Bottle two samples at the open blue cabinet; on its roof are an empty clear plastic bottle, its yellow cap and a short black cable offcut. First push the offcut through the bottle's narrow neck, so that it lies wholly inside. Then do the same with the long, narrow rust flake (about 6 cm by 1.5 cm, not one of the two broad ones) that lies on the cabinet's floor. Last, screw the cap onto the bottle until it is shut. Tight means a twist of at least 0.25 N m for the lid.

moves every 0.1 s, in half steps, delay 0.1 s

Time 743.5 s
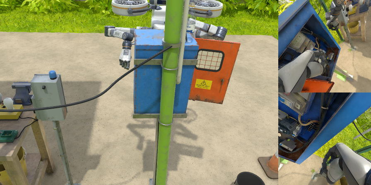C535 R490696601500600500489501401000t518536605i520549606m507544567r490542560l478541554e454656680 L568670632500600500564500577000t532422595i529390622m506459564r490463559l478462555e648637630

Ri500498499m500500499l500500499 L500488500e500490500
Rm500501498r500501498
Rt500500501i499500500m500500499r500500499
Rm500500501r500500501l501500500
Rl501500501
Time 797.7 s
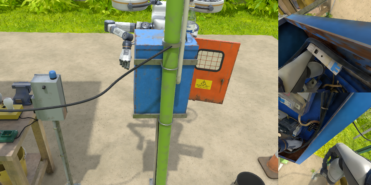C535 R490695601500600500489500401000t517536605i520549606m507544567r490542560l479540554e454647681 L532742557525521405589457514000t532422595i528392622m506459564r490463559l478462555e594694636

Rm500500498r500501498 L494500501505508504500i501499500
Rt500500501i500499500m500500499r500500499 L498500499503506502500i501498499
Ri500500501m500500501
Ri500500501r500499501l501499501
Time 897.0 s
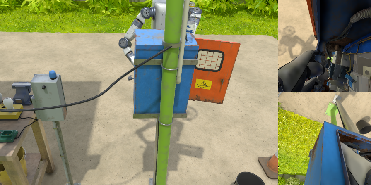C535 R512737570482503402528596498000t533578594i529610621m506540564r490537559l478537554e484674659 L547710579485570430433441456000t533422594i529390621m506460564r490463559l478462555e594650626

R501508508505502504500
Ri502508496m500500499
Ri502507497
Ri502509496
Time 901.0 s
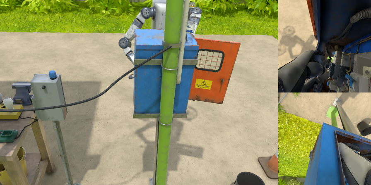C535 R512737571481504402526596499000t533578594i529610621m505540564r490537559l478537554e484673659 L547710580485570430433441456000t533422594i529390621m506460564r490463559l478462555e594650626

hold
hold
Ri502507497
hold
Rm499500500
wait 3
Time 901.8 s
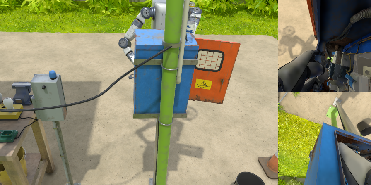C535 R512737571481505402526596499000t533578594i529610621m505540564r490537559l478537554e484673659 L547710580485570430433441456000t533422594i529390621m506460564r490463559l478462555e594650626

hold
hold
hold
Ri502507496
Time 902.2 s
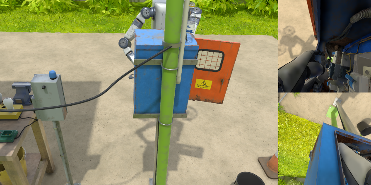C535 R512737571481504402526596499000t533578594i529610621m505540564r490537559l478537554e484673659 L547710580485570430433441456000t533422594i529390621m506460564r490463559l478462555e594650626

hold
hold
Ri502507497
Ri502506498
R499506504500500503500
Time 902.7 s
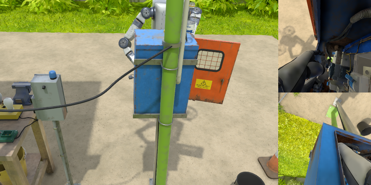C535 R512737571481504402526596499000t533578594i529610621m505540564r490537559l478537554e484673659 L547710580485570430433441456000t533422594i529390621m506460564r490463559l478462555e594650626

R500506510501500506500
R500506513503502505500i502507497m500500501
R500506513506500505500
R500504510510498503500
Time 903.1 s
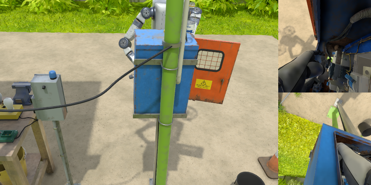C535 R512737572480505402524597500000t533578594i529610621m505540564r490537559l478537554e484673659 L547710579485570430433441456000t533422594i529390621m506460564r490463559l478462555e594650626

R499502504516498500500
R497502500520496498500
R498502499522496497500i501507498m501499499
R498502499522498497500
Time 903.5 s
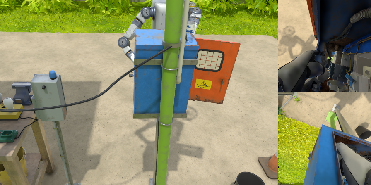C535 R512737572482518403524596513000t533578594i529611621m505540565r490537559l478537554e481669655 L547710579485570430433441456000t533422594i529390621m506460564r490463559l478462555e594650626

R499504502522498497500
R499504504520500498500i500503498
R501504508517500498500i500501499m499501500
R501504511511500499500i501502498
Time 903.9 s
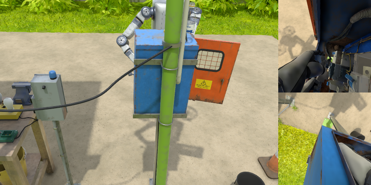C535 R512738572482530406526593525000t533578594i529611622m506540564r490537559l478537554e480666651 L547710579485570430433441456000t533422594i529390621m506460564r490463559l478462555e594650626

R501502511i501505497
R500502510i501506497
hold
R500502503
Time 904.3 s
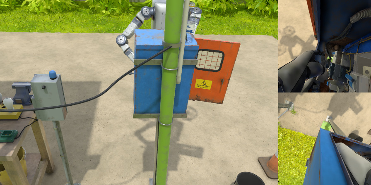C535 R512738574482533407526592528000t533578594i529610621m505540564r490537559l478537554e479665652 L547710579485570430433441456000t533422594i529390621m506460564r490463559l478462555e594650626

hold
Ri501505498
L503502510497500500500
Ri501504498 L508506532493496499500
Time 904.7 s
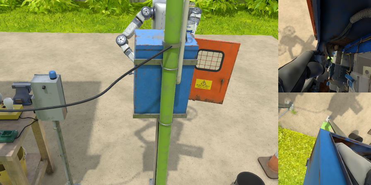C535 R512738574482533407526592528000t533578594i529611621m505540564r490537559l478537554e479665652 L547710581485569429433440457000t533422594i529390621m506460564r490463559l478462555e595651626

L518508552491492498500
L529512566487488497500e531534512
Ri501504499 L537514572484486498500e535546520
L543516574484486498500e537552527
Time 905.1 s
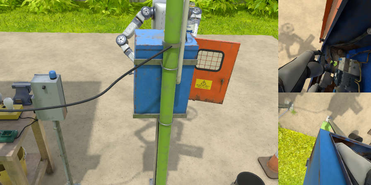C535 R512738574482533407526592528000t533578594i529610621m505540564r490537559l478537554e479665652 L553712593491562422435437457000t533422594i529390621m506460564r490463559l478462555e602658629

L549516571485488496500e538554532
L551516568485486496500e536542528
L552516566484486498500e532526520
L554516565484486498500e529520518
